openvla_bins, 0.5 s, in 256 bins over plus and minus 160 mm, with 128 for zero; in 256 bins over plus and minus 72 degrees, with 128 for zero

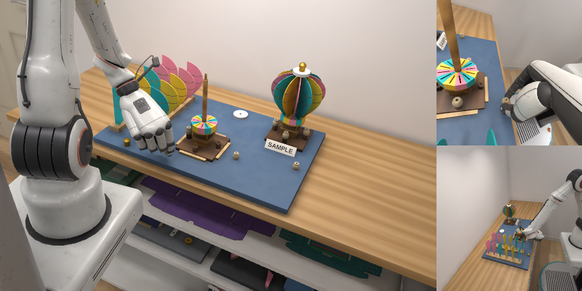R -154 8 1150, 16 71 69, 55 51 -66, 5, tips 21 46 176, 23 81 178, 10 64 89, -15 60 80, -31 60 72. Base. Camera 1613, 5 -81 -59

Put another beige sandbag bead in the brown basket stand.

152 121 127 129 112 116 0 128 128 128 128 128 128 128 128 128 128 128 128 128 128 128 128 128 128
